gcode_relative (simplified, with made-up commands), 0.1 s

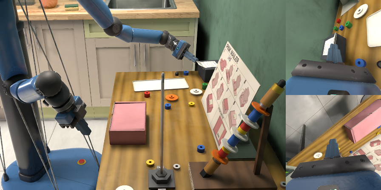R 422 -304 134, 26 33 -91, 0 94 34, 0. L 618 511 95, 87 -35 -34, -43 -22 -87, 0. Base. Camera 920 -1081 753, -31 82 -48, 94 34 -2

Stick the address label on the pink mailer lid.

T1 G91 G1 X1.1 Y1.0 Z0.6 A-0.2 B-0.2 C0.5 S0.0
T2 G91 G1 X0.0 Y-0.1 Z0.5
